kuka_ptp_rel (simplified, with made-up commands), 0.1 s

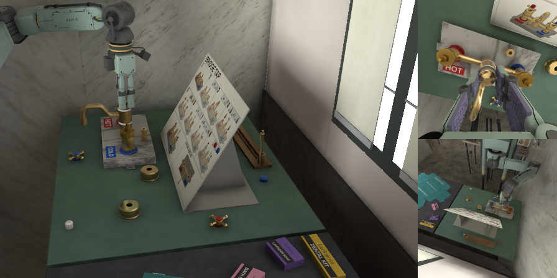R joints -89 97 77 120 -102 -98 132, 586 193 899, 0 0 -100, 27 -96 0, 30. Torso joints 620. Base. Camera 504 -1125 1456, 22 86 -46, 97 -24 2

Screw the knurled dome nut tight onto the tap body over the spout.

PTP_REL {A1 0.20, A2 -0.87, A3 -0.52, A4 0.03, A5 0.51, A6 -0.86, A7 10.84}
GRIP(22.0)
